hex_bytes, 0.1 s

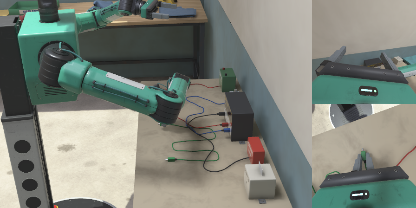R 3 957 1719, -34 94 4, 11 0 99, 13. L 44 514 1934, 95 7 -31, -32 11 -94, 110. Camera 993, -2 45 89, 100 4 0

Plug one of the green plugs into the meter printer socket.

7DC8217907568099B9FFF800801800800800800000
